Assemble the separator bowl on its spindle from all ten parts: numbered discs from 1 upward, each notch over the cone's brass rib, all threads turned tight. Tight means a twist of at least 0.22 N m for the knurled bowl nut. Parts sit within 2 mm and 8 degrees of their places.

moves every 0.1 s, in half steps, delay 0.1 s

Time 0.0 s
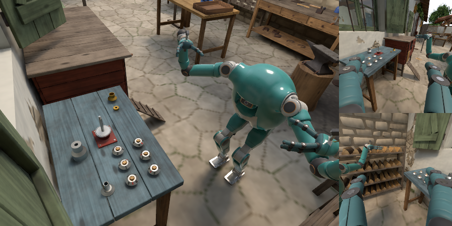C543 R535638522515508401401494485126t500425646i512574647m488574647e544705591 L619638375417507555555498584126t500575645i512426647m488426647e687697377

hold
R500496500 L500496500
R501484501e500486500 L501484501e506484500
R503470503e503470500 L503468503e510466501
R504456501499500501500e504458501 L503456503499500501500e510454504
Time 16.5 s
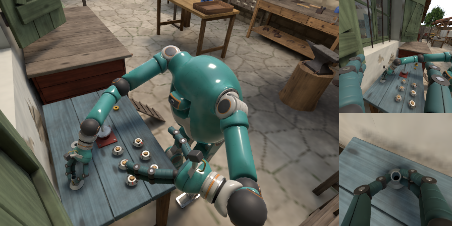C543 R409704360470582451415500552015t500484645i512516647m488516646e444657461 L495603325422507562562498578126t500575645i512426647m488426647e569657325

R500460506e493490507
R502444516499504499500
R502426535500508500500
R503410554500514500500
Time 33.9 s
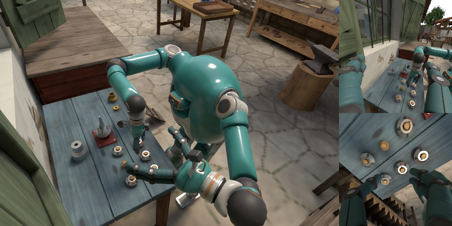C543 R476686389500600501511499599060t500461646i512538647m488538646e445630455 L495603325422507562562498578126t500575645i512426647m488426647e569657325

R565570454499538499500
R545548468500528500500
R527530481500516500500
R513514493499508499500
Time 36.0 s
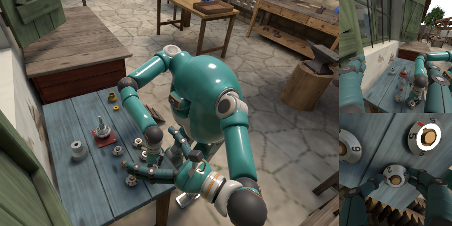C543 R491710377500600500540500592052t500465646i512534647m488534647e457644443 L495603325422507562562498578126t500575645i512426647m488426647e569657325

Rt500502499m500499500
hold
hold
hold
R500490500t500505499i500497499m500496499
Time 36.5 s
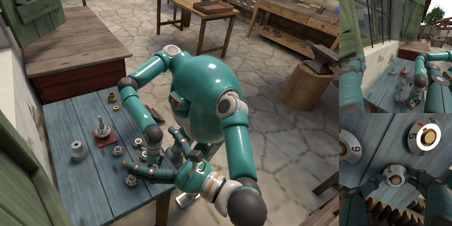C543 R491710377500600500540500592053t500465645i512534647m488535647e457644443 L495603325422507562562498578126t500575645i512426647m488426647e569657325

R499478501t500506499i500496499
R493460504i500496499m500495499
R486444509
R471424522
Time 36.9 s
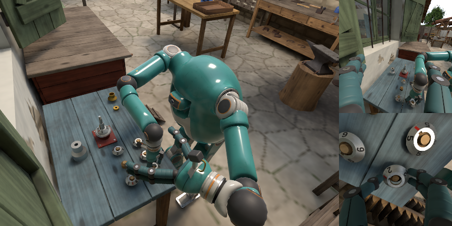C543 R490704378500600500540500592051t500465645i512533646m488534646e455639444 L495603325422506562562498578126t500575645i512426647m488426647e569657325

R454412533
R434404547500500500500
R421404557
R414412562
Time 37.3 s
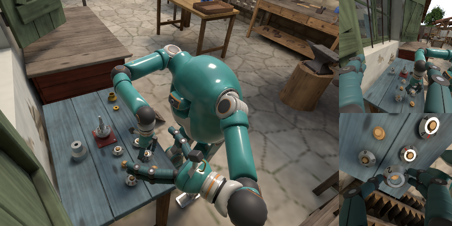C543 R479685386500600500540500592051t500465645i512533646m488534646e445629455 L495603324422506562562498578126t500575645i512426647m488426647e569657325

R413426563
R413444563500500500500
R410462563
R413482563
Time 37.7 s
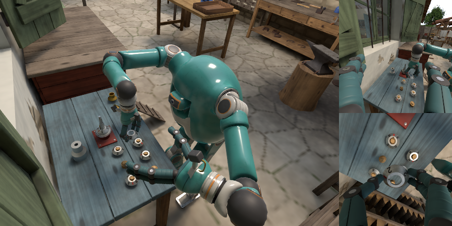C543 R460670399500600499540501592051t500465645i512533646m488534646e435623472 L495603325422506562562498578126t500575645i512426647m488426647e569657325

R412494562
R412498562
R410500563
R416500560
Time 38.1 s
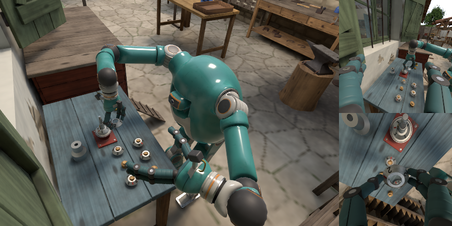C543 R444668411500600499540500592051t500465645i512533646m488534646e431623484 L495603325422506562562498578126t500575645i512426647m488426647e569657325

R420502556
R434510547
R451522536
R469540520e496512527
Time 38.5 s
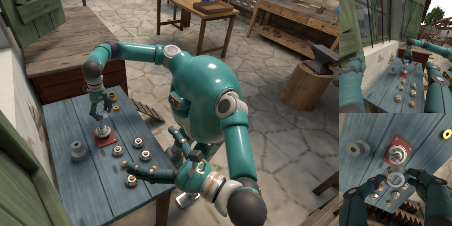C543 R427669424501600500540500592051t500465645i512533646m488534646e428624497 L495603325422507562562498578126t500575645i512426647m488426647e569657325

R485556510
R494564503499500501500
R497562500
R500546500
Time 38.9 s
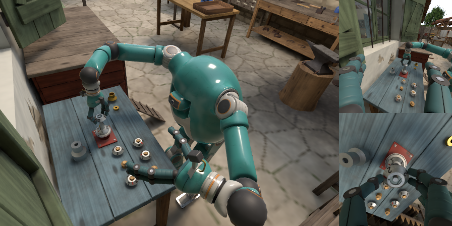C543 R422680427500600499540500592051t500465645i512533646m488534646e428629501 L495603324422507562562498578126t500575645i512426647m488426647e569657325

R503528500
R501512499
hold
hold
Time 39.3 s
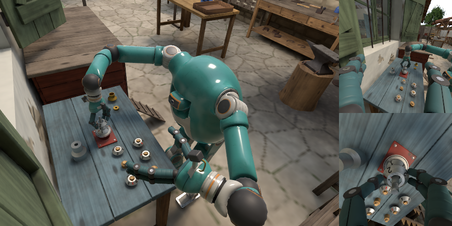C543 R423687427500600499540501592051t500465645i512533646m488534646e427632502 L495603325422507562562498578126t500575645i512426647m488426647e569657325

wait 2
R499506501500502500500
R500514503
R500524503500502500500
R500530500
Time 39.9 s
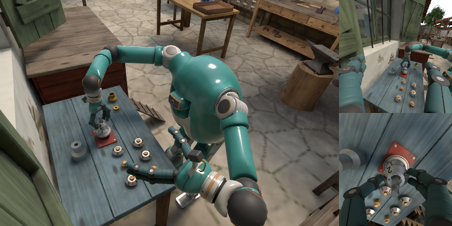C543 R422689427500600499541501591051t500465645i512533646m488534646e427633502 L495603325422507562562498578126t500575645i512426647m488426647e569657325

R500534500
R500534500
R500528500
R500520500t500504500i500497500m500496500
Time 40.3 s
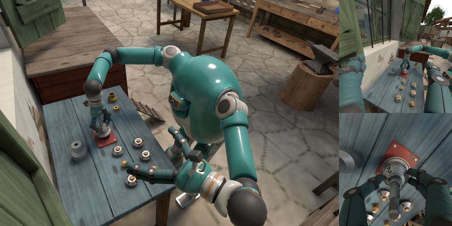C543 R422695427500600499541501591051t500465645i512533646m488534646e427636502 L495603325422507562562498578126t500575645i512426647m488426647e569657325

R500510500t500501500i500499500m500499500
R500504500t500499500i500501500m500501500
Rt500498500i500502500m500502500
Rt500497500i500503500m500503500
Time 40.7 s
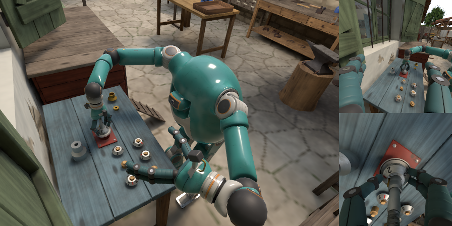C543 R422698427500600499541501591054t500464645i512534646m488535647e427638502 L495603325422507562562498578126t500575645i512426647m488426647e569657325

Ri500503500
hold
R500498500t500499500i500502500m500502500
R500490500t500499500
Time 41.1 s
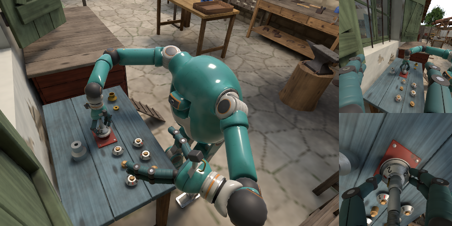C543 R422698427500600499541501591059t500462645i512537646m488537647e427638502 L495603325422507562562498578126t500575645i512426647m488426647e569657325

R501478499500502500500m500501500
R506460494500506500500t500499500
R513450484500512500500
R528456469501528499500
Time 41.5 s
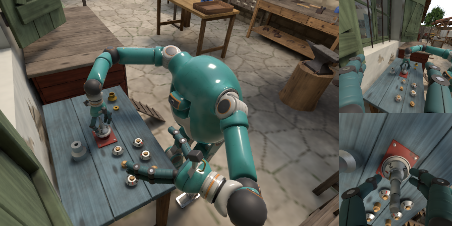C543 R424691426500600499545501589060t500461645i512538646m488538647e427634501 L495603325422507562562498578126t500575645i512426647m488426647e569657325

R543476450501542499500
R557510433501550499500
R566540422501554499500
R564558426500554500500
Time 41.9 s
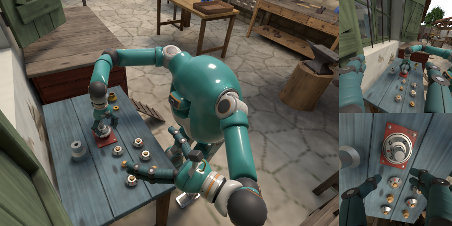C543 R433690414500600500570500572060t500461645i512538646m488538647e428634491 L495603325422507562562498578126t500575645i512426647m488426647e569657325

R553562440500550500500
R536548457500536500500
R522532474500524500500
R510514487
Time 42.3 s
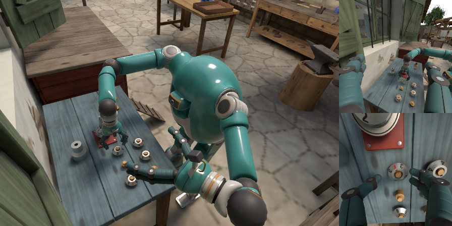C543 R443701403499600501589500547060t500461645i512538646m488538647e433640477 L495603325422507562562498578126t500575645i512426647m488426647e569657325

R503506497
R500500500499500499500
hold
hold
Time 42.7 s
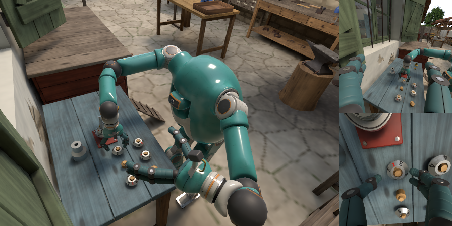C543 R444703402500600500590500544060t500461645i512538646m488538647e433642475 L495603325422507562562498578126t500575645i512426647m488426647e569657325

R503506503
R504514504
R504526504
R504534501
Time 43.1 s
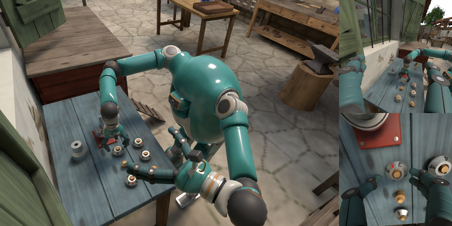C543 R445705402500600500590500544060t500461645i512538646m488538647e433642476 L495603325422507562562498578126t500575645i512426647m488426647e569657325

R503530500
R500520500
hold
hold
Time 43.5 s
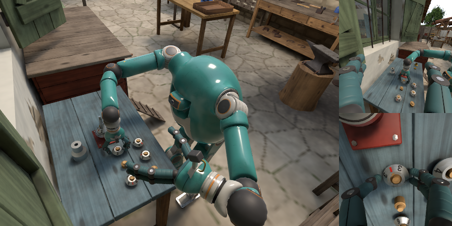C543 R445710403500600500590500544060t500461645i512538646m488538647e433646476 L495603325422507562562498578126t500575645i512426647m488426647e569657325

R500500500t500504500i500496500m500496500
Rt500505500i500495500m500495500
Rt500505500i500495500m500495500
Rt500505500i500495500m500495500
Rt500502500i500499500m500499500
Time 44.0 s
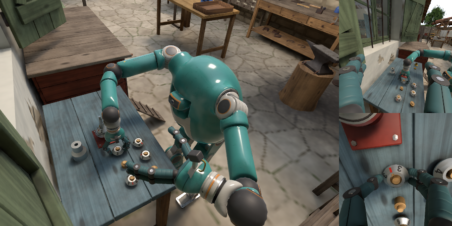C543 R445710403500600500590500544053t500464646i512534646m488534647e433646476 L495603325422507562562498578126t500575645i512426647m488426647e569657325

Ri500499500
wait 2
R500490500t500505499i500496499m500497499
R500478500m500496499
R500458500t500506499i500495499m500496499
R497440503500496500500m500496500
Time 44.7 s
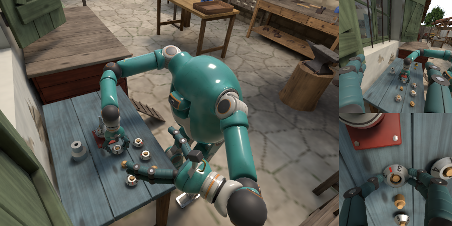C543 R445705403500600500590500544051t500465645i512534646m488533646e433643476 L495603325422507562562498578126t500575645i512426647m488426647e569657325

R489422514500484500500t500506499
R476410527500470500500
R459402544500450500500
R445402559500436503500
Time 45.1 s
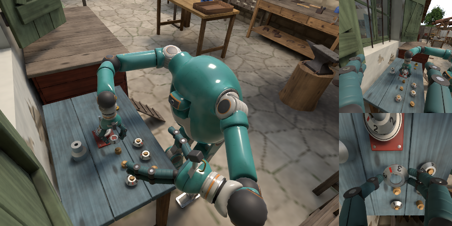C543 R441690406500600500582500558051t500465645i512534646m488533647e431636479 L495603324422506562562498578126t500575645i512426647m488426647e569657325

R436412569500428503500
R434428573500426500500
R441454563500424500500
R455486549501424501500
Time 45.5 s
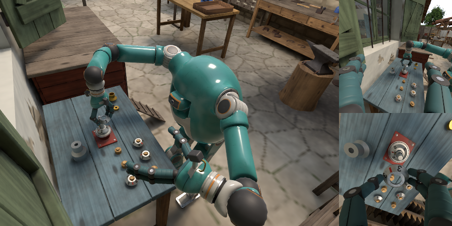C543 R428672421500600499542501591051t500465645i512534646m488533647e429627493 L495603325422506562562498578126t500575645i512426647m488426647e569657325

R471524530501424501500
R485550516501426501500
R494564506501428501500
R499564501500436500500
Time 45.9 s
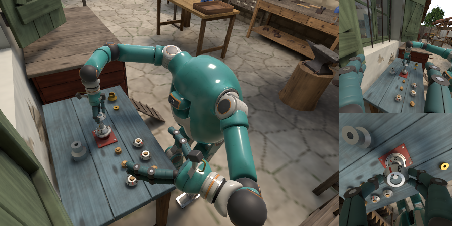C543 R423678427500600500487500599051t500465645i512534646m488533647e428629500 L495603325422507562562498578126t500575645i512426647m488426647e569657325

R501548499500452500500
R501530499499470501500
R500514500499486501500
R499504501500496500500
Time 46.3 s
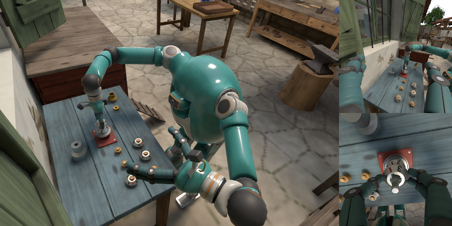C543 R423687427500600500457500590051t500465645i512534646m488533647e427635501 L495603325422507562562498578126t500575645i512426647m488426647e569657325

hold
hold
hold
R499504499
R499512499
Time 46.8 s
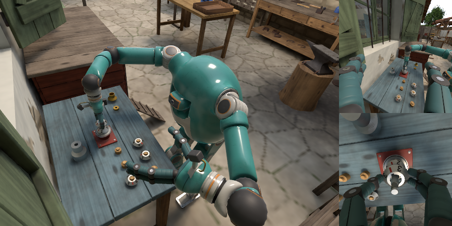C543 R423687427501600500457500590051t500465645i512534646m488533647e427635501 L495603325422507562562498578126t500575645i512426647m488426647e569657325

R500520500
R501526499
R501532499e501508501
R500532500
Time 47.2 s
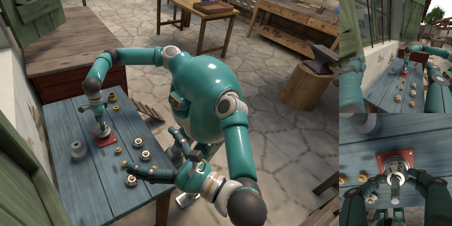C543 R423692427501600500457500590051t500465645i512534646m488533647e427637501 L495603325422507562562498578126t500575645i512426647m488426647e569657325

R500524500
R500518500t500504500i500497500m500497500
R500508500t500501500i500499500m500499500
R500504500t500499500i500501500m500501500
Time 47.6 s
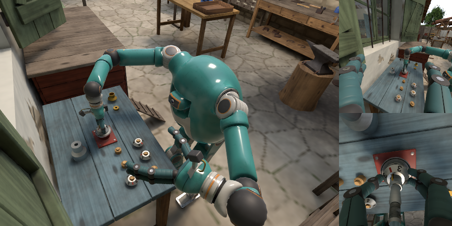C543 R422697427500600500457500590052t500465646i512534646m488533647e428639501 L495603325422507562562498578126t500575645i512426647m488426647e569657325

Rt500498500i500502500m500502500
Rt500497500i500504500m500504500
Ri500503500
hold
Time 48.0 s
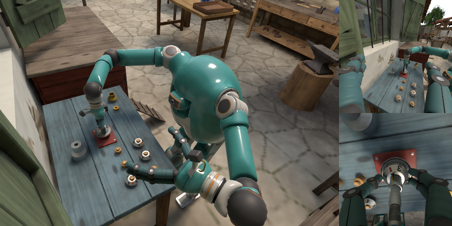C543 R423697427500600500457500590058t500462646i512537646m488537647e428639501 L495603325422507562562498578126t500575645i512426647m488426647e569657325

R500498500t500499500m500502500
R500492500t500499500i500501500
R500480500
R500460500
R501442501
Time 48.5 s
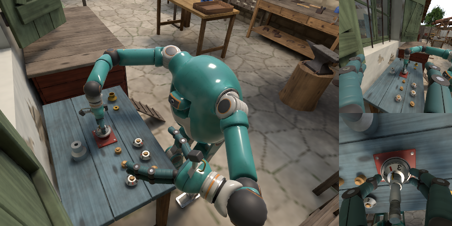C543 R423694427501600500457500590060t500461646i512538646m488538647e428637501 L495603325422507562562498578126t500575645i512426647m488426647e569657325

R506424500500492500500
R513414498500482500500
R528418494500472500500
R549436490500464500500
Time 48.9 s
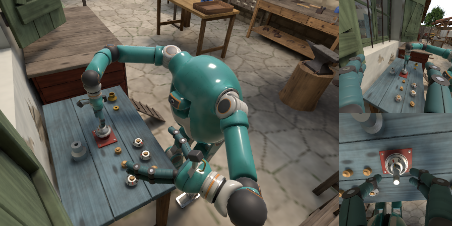C543 R424680427500600500451500587060t500461646i512538646m488538647e428631501 L495603325422507562562498578126t500575645i512426647m488426647e569657325

R572474484501460501500
R590512479501458501500
R600552478500458500500
R603580478500458500500
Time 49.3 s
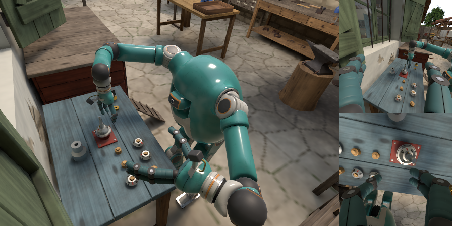C543 R441674423500600500426500567060t500461646i512538646m488538647e428629494 L495603325422507562562498578126t500575645i512426647m488426647e569657325

R603594478500458500500
R596592479500458500500
R580582484499460499500
R561566487499464499500
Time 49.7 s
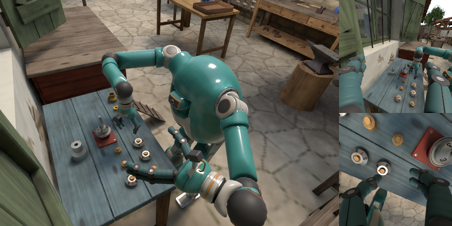C543 R462694418499600500409499541060t500461646i512538646m488538647e430641484 L495603325422507562562498578126t500575645i512426647m488426647e569657325

R538548493500474500500
R518528496500484500500
R506512500
R500504500
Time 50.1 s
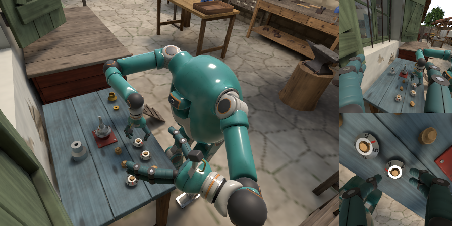C543 R469703417499600500403499525060t500461646i512538646m488538647e432645481 L495603325422507562562498578126t500575645i512426647m488426647e569657325

hold
hold
hold
R500506500
R500514500
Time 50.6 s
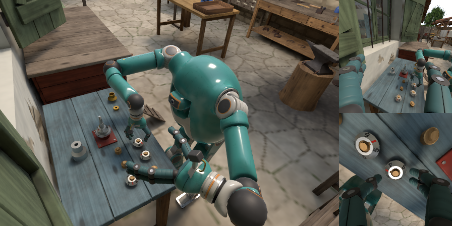C543 R469703417499600500403499525060t500461646i512538646m488538647e432645481 L495603325422507562562498578126t500575645i512426647m488426647e569657325

R499526499
R500532497
R500528497
R499520499
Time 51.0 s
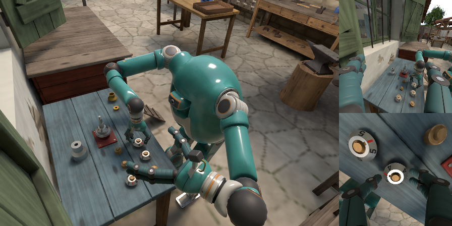C543 R469709416500600500403500525060t500461646i512538646m488538647e432648481 L495603325422507562562498578126t500575645i512426647m488426647e569657325

hold
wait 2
Rt500505500i500495500m500495500
hold
Rt500505500i500495500m500495500
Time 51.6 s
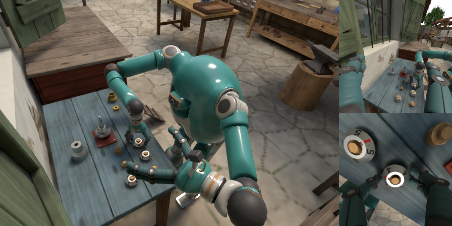C543 R469710416499600500403499525056t500463646i512536646m488536647e432649481 L495603325422507562562498578126t500575645i512426647m488426647e569657325

Rt500505500i500495500m500495500
Rt500503499i500499500m500498499
hold
hold
Rt500502500
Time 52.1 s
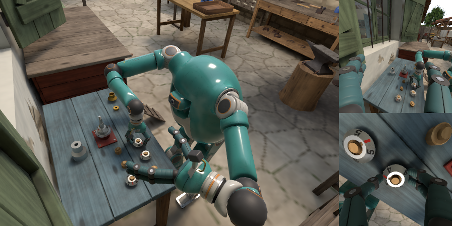C543 R469710416499600500403499525052t500465645i512534647m488535646e432649481 L495603325422507562562498578126t500575645i512426647m488426647e569657325

hold
hold
R500492500t500505499i500496499m500496500
R500482500t500506499
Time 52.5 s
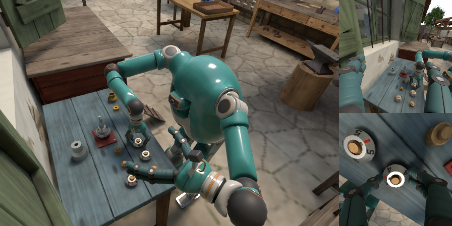C543 R469710416499600500403499525053t500465646i512534647m488535646e432649481 L495603325422507562562498578126t500575645i512426647m488426647e569657325

R494462503500504500500m500495500
R484444504500512500500t500506499i500496500
R466426509499528499500
R446414512499544499500
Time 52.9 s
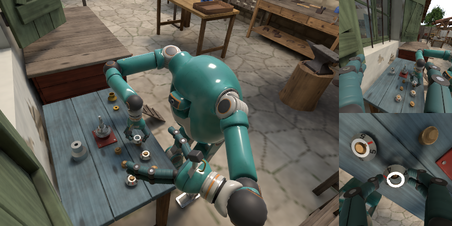C543 R467703417499600500404499529051t500465645i512534646m488534647e431645482 L495603325422506562562498578126t500575645i512426647m488426647e569657325

R425408516499556501500
R410406521499562501500
R400412522499566501500e492442548
R397424522499566501500
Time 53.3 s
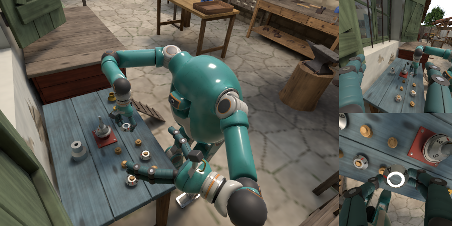C543 R450681421499600498426500568051t500466645i512534647m488534647e428631493 L495603325422506562562498578126t500575645i512426647m488426647e569657325

R400442522500566503500
R407460521500566503500
R425488516500566503500
R444514512500564503500
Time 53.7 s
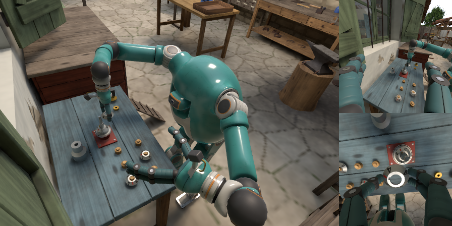C543 R429670425497600499468500595051t500466645i512534647m488534647e428625499 L495603325422506562562498578126t500575645i512426647m488426647e569657325

R466542506501564501500
R482558502500566500500
R494566500500562500500
R499560499499554501500
